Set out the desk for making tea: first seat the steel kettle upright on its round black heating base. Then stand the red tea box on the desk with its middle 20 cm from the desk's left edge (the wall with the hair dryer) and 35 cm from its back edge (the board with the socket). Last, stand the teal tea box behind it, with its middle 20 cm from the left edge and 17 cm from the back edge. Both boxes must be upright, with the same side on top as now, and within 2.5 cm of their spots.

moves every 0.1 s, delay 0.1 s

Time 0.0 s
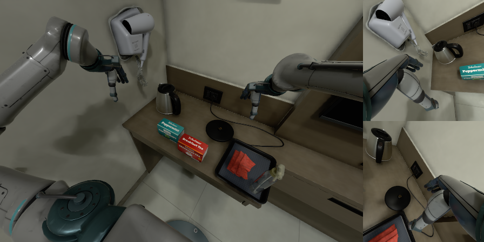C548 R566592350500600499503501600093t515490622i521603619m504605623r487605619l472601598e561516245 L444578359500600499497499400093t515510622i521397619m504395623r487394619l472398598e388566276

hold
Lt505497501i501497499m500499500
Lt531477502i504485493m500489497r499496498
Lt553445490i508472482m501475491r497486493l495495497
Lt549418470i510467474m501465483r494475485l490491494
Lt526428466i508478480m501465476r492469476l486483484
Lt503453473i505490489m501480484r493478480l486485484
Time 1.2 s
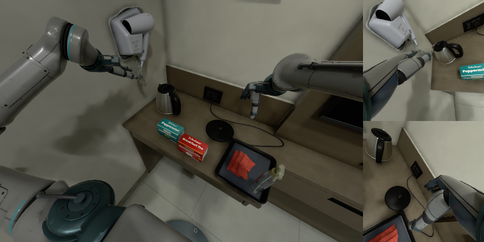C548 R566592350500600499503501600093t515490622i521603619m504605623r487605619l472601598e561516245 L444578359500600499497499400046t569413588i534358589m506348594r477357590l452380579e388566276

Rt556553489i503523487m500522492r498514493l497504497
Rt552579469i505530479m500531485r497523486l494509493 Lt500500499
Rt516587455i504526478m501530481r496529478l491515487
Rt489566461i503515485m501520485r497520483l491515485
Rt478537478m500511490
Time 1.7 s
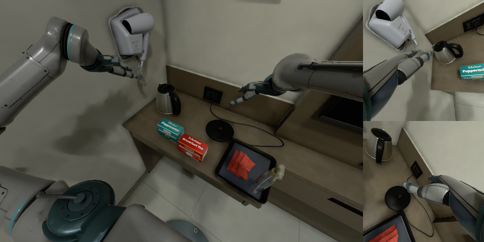C548 R566592350500600499503501600044t576579589i526636597m504640606r484633602l464613589e561516245 L444577359500600499497499400045t569412586i534358589m506347593r477356589l452379579e388566276

Rt487513492m500506494r499506494
Rt491505499i500501499m500504496l499502497 Li500501501m500501501r500501501l500501501
R498501500501501502500m500503497 L501503503500499498500i499509511m500510512r501510511l502508509
R496503499502504505500 L502508508499497495500
R494505499503507508500t499501500r500501499 L503514514498494491500i499510510m500511511r501511511l502509509
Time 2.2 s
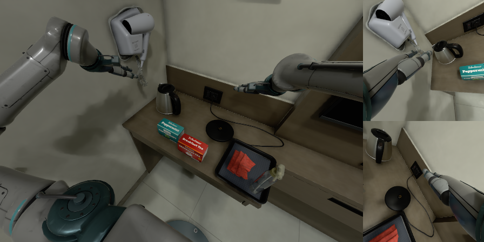C548 R565592350498600500505500600026t556603575i527640592m504649597r483642593l460621580e561516245 L444578360502600499498499400040t569413586i533362595m506352600r478361595l453384584e388566277

R492507500505509511500t501500499i500501499r499500500 L505520519497492487500i499509508m500510509r501505506l501504504
R489508500506510513500i500499500 L506523521497492486500i499505504m500505504r501506505l501505505
R489508500506511514500i500499500 L506524522497491485500i499506504m500506504r501506505l501504504
R490508500506511514500t499500500 L506524522497491485500t499499500i500501501m500501501r500501500l500501501
R490509500506511514500r501500500 L506524522497491485500t498498500i499505504m500506504r501505504l501503502
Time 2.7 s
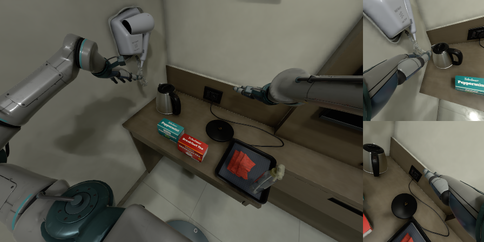C548 R560596351477596512524493597026t557604574i527639592m504650597r482642593l460621580e563515243 L448590370527596495512491401028t569413586i532374605m506365611r479372606l455392593e389570281

R490509501506511514500i500500501 L506524523497490485500t500500501i500501501m500502501r500502502l500501501
R490509501506511514500i500501500 L506525523497490485500t500501500
R490509502506511514500 L506525522498491485500t501501500
R490509502506511514500 L506524521498491485500
R491509502506511514500 L506524521497491485500
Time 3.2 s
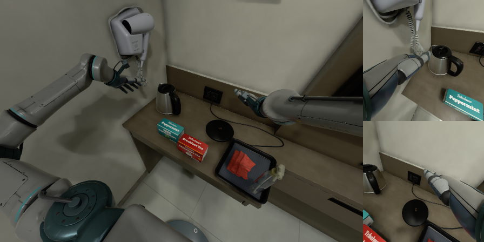C548 R553600352457585530546492588026t556604574i527640592m504650597r483642593l460621580e569517243 L452603383554584497525480405026t568412587i531375607m506367612r479374608l455393594e390574285

R491510503506510514500i500501499 L506525522497491485500
R491510504505511514500i500499500 L507525522497490485500
R491510504505512513500 L507525522497490485500
R490509504504513512500 L506525521497490485500
R490509505503514512500 L506526521497490485500
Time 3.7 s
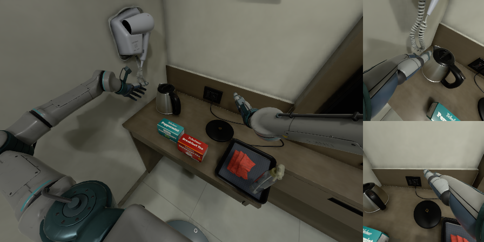C548 R548605354446569549565497576026t556604574i527639592m504650597r483642593l460621580e575522247 L457616395576565503533465412027t569413587i531375606m506367612r479374608l455393594e393576292

R490509506503514512500i500500501 L507526521497491485500
R491510506503514512500i500501500 L507526521497491485500
R491509506502514511500 L507524520497491486500
R491509507502514511500 L507523519498491486500
R491509507502515512500 L505519516498492488500
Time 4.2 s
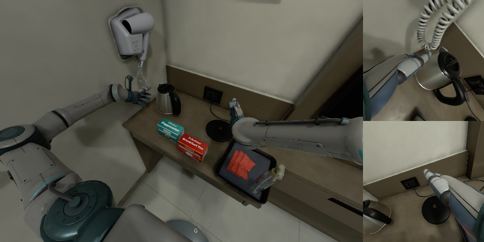C548 R543609358448554566582511556026t556604574i527640592m504650597r483642593l460621580e572526255 L461628406589543514536450421027t569413587i531375606m506367612r479374608l455393594e398580300

R491509508503515512500i500500499 L503514511498494492500
R491509508503514511500i500499500 L503507506499497496500
R491509509502514511500 L501503502
R492508510502515511500 L500501500
R492508510502515512500
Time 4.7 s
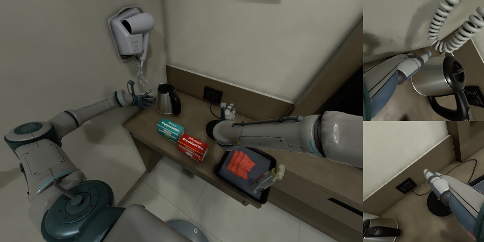C548 R539614363459541581591527532026t556604574i527639592m504650597r483642593l460621580e566532263 L463633411592533519536445425027t569413587i531375606m506367612r479374608l455393594e400581303

R492509510502515512500i500501500
R492509511502514511500
R493509511503514511500
R493508511503515511500
R493508511502514511500i500500499
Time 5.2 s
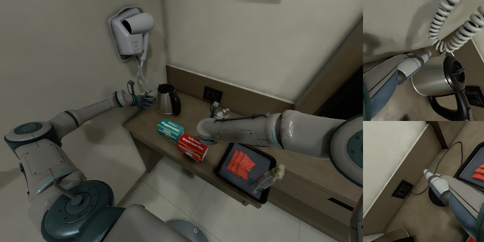C548 R535618369476530592588546509026t556604574i527640592m504650597r483642593l460621580e560541271 L463633411592533519536445425027t569413587i531375606m506367612r479374608l455393594e400581303

R492508511502513511500
R494507509502511509500i500499500e497519510
R496505506501508506500i500500501e501516508
R499502503501505503500e502509504
hold
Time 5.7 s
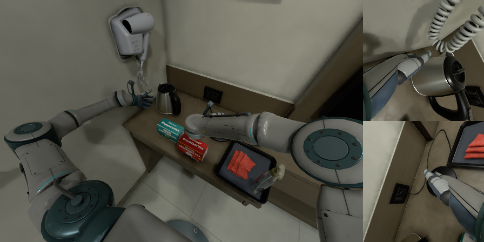C548 R533621374491524597580560493026t556604574i527640592m504650597r483642593l460621580e559549275 L463633411592533519536445425027t569413587i531375606m506367612r479374608l455393594e400581303

hold
Ri500500499 L500500501
L502504507503498499500
L505507514506496499500
R500500501 L507511520508494499500
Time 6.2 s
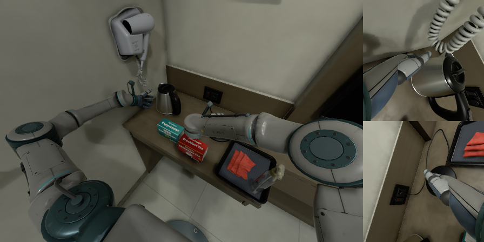C548 R533621374492524597580560492026t556604574i527641592m504650597r483642593l460621580e559549276 L464634413592532522537447424027t569413587i531375606m506367612r479374608l455393594e401583305

L510511522509493499500
L511509520507495499500e514512514
L513504516e513511512
L515502510501501500500
L517500504500504500500
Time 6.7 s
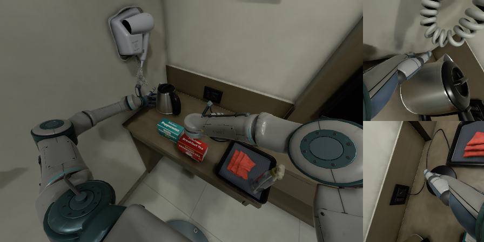C548 R532621374492524597580560492026t556604574i527641592m504650597r483642593l460621580e559549276 L470638423591528532541455421027t569413587i531375606m506367612r479374608l455393594e408587311

L524501501500508500500l500500499
L535500499500511499500
L543501497499513499500r500503502l501504503
R502501500 L543501495499513499500r500504502l501506504
L540500493499513499500r500504502l501506505
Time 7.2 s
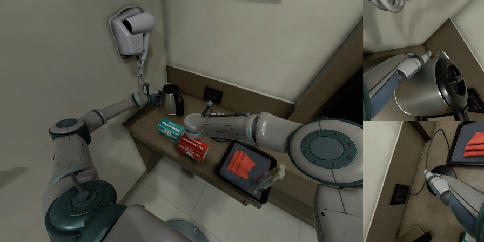C548 R533621374492524597580560492026t556604574i527641592m504650597r483642593l460621580e559549275 L484638423594529516529456415027t569413587i531375606m506367612r480372606l455390590e416592316

L540500491499514498500r500504502l501507505
L539500490499514498500l501507505
L539500488499513498500r500503502l501507505
L538500484499510498500
L536500480499507498500r500501501l500507504
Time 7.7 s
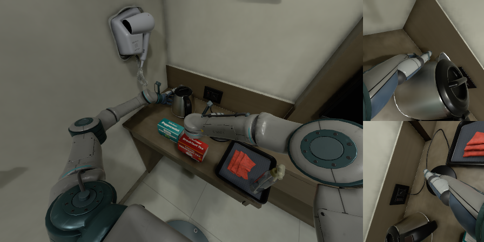C548 R533621374492524597580560492026t556604574i527641592m504650597r483642593l460621580e559549275 L502638418596529494508456411027t569413587i531375606m506367612r480376608l455392592e424595321

L534500475r499500500l500507504
L532500474r500498499
L527499477r500498499
L520499483
R501500500 L512500490
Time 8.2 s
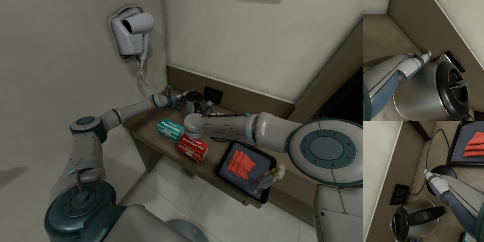C548 R532621374492524597580560492026t556604574i527641592m504650597r483642593l460621580e559549276 L517638407595529491505456410027t569413587i531375606m506367612r480375608l455394593e423593321

hold
hold
hold
hold
Ll501503502
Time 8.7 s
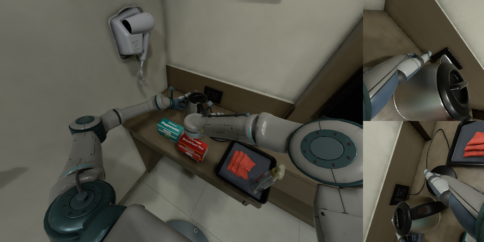C548 R533621374492524597580560492026t556604574i527641592m504650597r483642593l460621580e559549276 L518638406595528490504455411027t569413587i531375606m506367612r480375608l455396594e423593321

Ll501502502
hold
Li500496497m500496497r499496497l499498499
R496505500499501501500 L500500501499502501500i501495496m500494496r499494496l499495497
R490511501499502502500e500515506 L499500504498505502500l498495496
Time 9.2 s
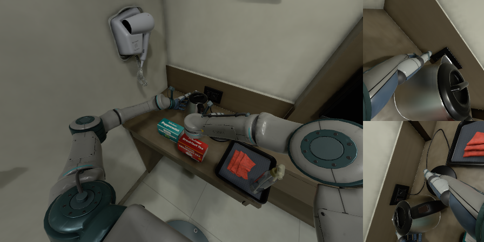C548 R532621374492524597580560492026t556604574i527641592m504650597r483642593l460621580e558550276 L519638406595528490504455411029t569413587i532373605m506365611r479373606l455395594e423593321

R483518502498502503500e501526510 L498500508496507502500l499496496
R479524503498503504500e497533511 L498501510495509503500
R479524504498504504500e492534510 L501500509495510503500
R483519505499503504500e492531508 L504500506495510504500l500499499
R489511508500502502500e494526505 L506499503497509503500
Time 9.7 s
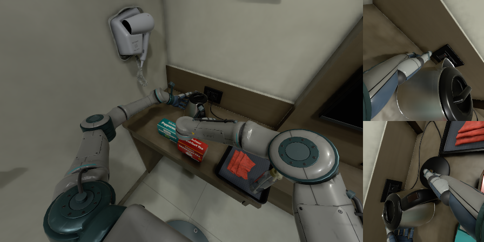C548 R523632376496527596575565485026t556604574i527641592m504650597r483642593l460621580e556566281 L518638409591531473492448415032t569413587i532370603m506361608r479369604l454390590e434594325

R495505512500501501500 L506500501498506502500
R499502512 L504500498499503502500
R502500509500500499500e498508501 L501500495499501501500
R505500505501500498500r500498502e503507500 L499500493
R509500505501500497500t499500500r500498502e505505499 L497500492
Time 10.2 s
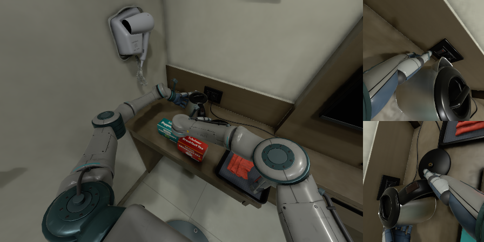C548 R521634381497527596574565484026t556604574i527641592m504650597r482643591l460621580e554573282 L520638408587533464487445418032t569413587i532370603m506361608r479369604l454389590e436594327

R511500506501500497500r501499501e505504499 L496500493
R511500505502500497500t500500501 L496501493
R510500505502500497500t501500500 L496500492
R509500505501500497500 L496500491
R506500506501500498500 L498500492r500498498
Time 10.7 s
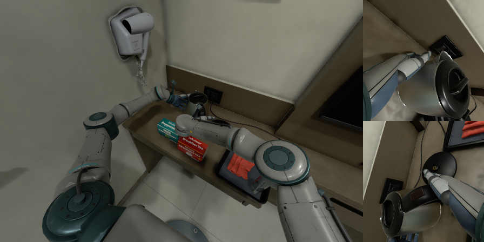C548 R527634384498525597578561486026t556604574i527641592m504650597r483641593l459622579e556574282 L518638404588533465488445418032t569413587i532370603m506361608r479368603l454389590e430593325

R503500506 L500500494
R501500504501500499500t499500500 L501500496r499501500
R500500503l501498502 Lr498503502
Rl501498503 Lr498506504
Rt499501500l501498503 Lr498508505
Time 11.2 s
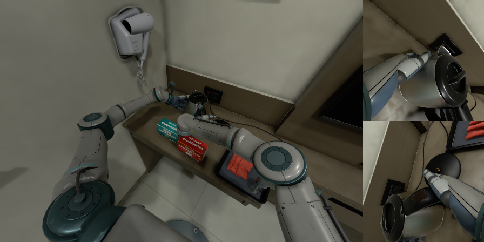C548 R528634385499524597579560486026t555604574i527641592m504650597r483641593l460622578e555575282 L518638402587534465488445417032t569412587i532370603m506361608r480364599l454388589e428593324

Rl501497504 Lr498508506l501501500
R498500499l502495505 L500500502r498509507
R497500495t500500501 L499500505499501500500r498509508l501502500
R491499492t501499500l501497503 L500500507499504500500r499508507l500501500
R485499491t499500500 L502500505499506500500r499506505
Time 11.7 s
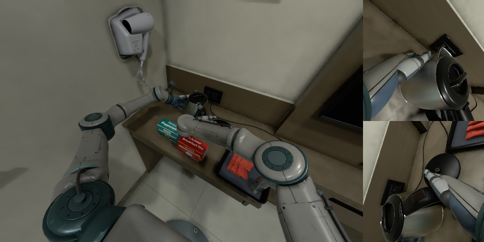C548 R527634383499524597579560486026t556604574i527641592m504650597r483641593l462618583e555574282 L517638403587534464487445417032t569412587i532370603m506361608r478370603l455390589e431593325

R484500494t496501500l499500500e493504501 L504500502500505499500
R487500498t494502500e495509501 L504500499500504499500
R491501502t497501500 L504500495r501502502
R494501505t501500500 L504500493499501500500r501502502
R496500507t501499501r499499501l500501500 L504501492
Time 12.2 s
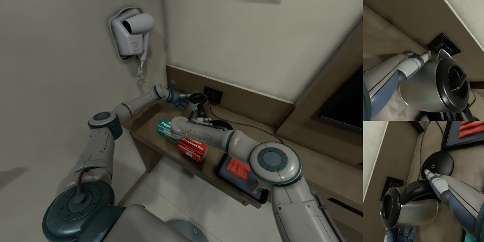C548 R521635382499524597579560486025t552606573i527641592m504650597r483642592l461618582e552577282 L518638403584534458481446418032t569412587i532370603m506361608r478368602l454390589e434594326

R497500508t505498501l500502498e496507500 L504501492
Rt504498502l500501499e498506500 L504502493l500501502
Lr500510509l500502503
Rt501498503 Lr500512510
Rt501497504 Lr500513510l500503503
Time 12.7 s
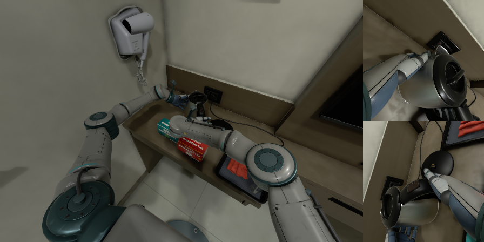C548 R520634382500524597579560485025t556605572i527641592m504650597r483643591l460620581e552578283 L518638402584535458481446418031t569411585i532370603m506360608r479364599l454387588e432593326

Rr499498503 Lt500502502r499514511l500504503
R498500507 Lr499514511
R498500508r499497504 L505501493r499515511
R497500509t500498503 L506501491t500502502r499515511l499503503
R496496509500498500500r499496505 L506498491r499516512
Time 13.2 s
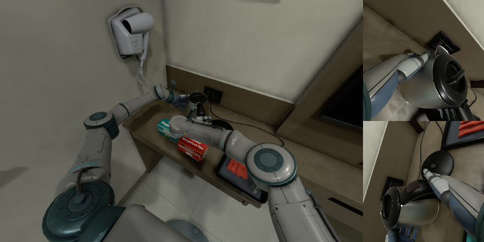C548 R521634383501524597579560485027t558603574i527641592m504650597r482644590l460620581e551578282 L518638402584535459482447417031t568411585i532370603m506361608r479365600l454388589e431593325

R495491508r499496505 L507494492t501503503r499517512
R496485509499498500500t499498504r499495506 L508488492496501498500r500518513l500503502
R497479508t499499503l501500500 L508482492t502505504r500519513
R498475507500498499500r500493508l501499501 L508478492497502498500t503506505r501519513l501502501
R498475506r502493509l502499502 L507477492497502499500r501519513
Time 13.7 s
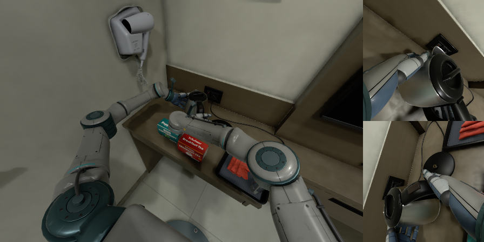C548 R520628383500527596579559483028t558602576i527641592m504650597r480644588l458622578e552573281 L518632401584534458482445418030t567410585i532370603m506361608r478366601l453389590e430590325

R498478506t497501500 L507480493497501499500t503506504r501520514l501502501
R499483506501499499500t497502499r503494508l503499503 L506485493r502520513l501500500
R499490505t498502498r503493509l503498504 Lt502504502r502519513l501499499
Rt500501498r503493508l503497505 L504497496t502502501l500498499
Rr503495506l503496505 Lt500498499r501513508
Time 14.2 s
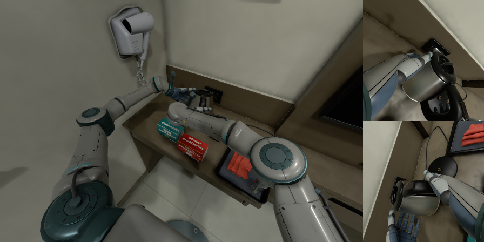C548 R520621385500528596579558483027t555604576i527641592m504650597r481641593l460622579e551571282 L519625401584533458481444419036t570416589i532370603m506361608r479374607l454390590e430588325

R500498503r503495506l503496505 Lt499496498r501511506
Rr502495505 Lr501509505
Rr501496504l502498503 Lt498498498r500508504
Lt499499499r500506504
Rr501499501l501499502 Lr499505503
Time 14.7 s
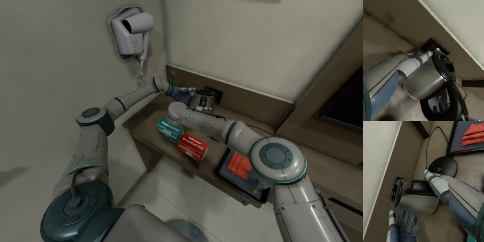C548 R519621385500528596579558483026t555604575i527641592m504650597r483638597l461620581e551571282 L519625401584533457481444419032t569412587i532370603m506361608r480375608l454389590e430588325

Rl502496504 L503501498498501499500r499504503
Rr500499501l502496504 L502501498r499503502
Rr500500501l502497503 Lr499503502
Rr499500500l502498503 Lr499502502
R500500502501499500500 L501501499r499502501
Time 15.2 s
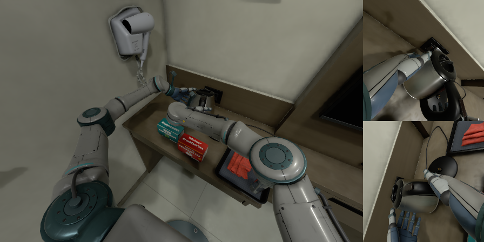C548 R519621385500528596579558483026t555604575i527641592m504650597r484639596l460620581e551571282 L519625400584532457480443420032t569413587i532370603m506361608r479373606l454389590e430588325

R499503502501498501500r499499501l503497504 L500502499r500502501
R496507501500498502500r499502497l502498503 L498503500r500502501
R494511500500498502500l500499501 L496504501r501500500
R492513500500498503500r500503496 L495505501r500499500
R492513499499498503500l498498502 L494505501r500497498
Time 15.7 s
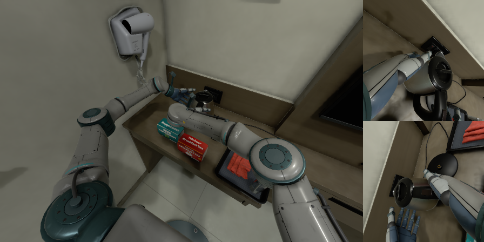C548 R517624385496528596578560486026t555604575i527641592m504650597r482640594l463620582e551573282 L518626400584532456480443420032t569413587i532370603m506361608r479373606l454389590e430589325

R492513499499498503500r500501499l498499501 L494504502r500497498
R492512499499498504500l497499501 L494504502r500498498
R494513499499498504500 L495505501
R496513498498497503500l499500499 L497505500
R497511498499497502500l500501498 L498504500
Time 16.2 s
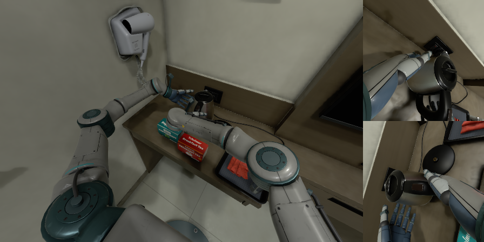C548 R513631384490530595575565487026t555604575i527641592m504650597r483642592l460619583e552577282 L515629401584531456480443421032t569413587i532370603m506361608r479369604l454389590e429590325

R498509498499499502500 L499503499
R499505498
hold
R501500500500499500500
hold
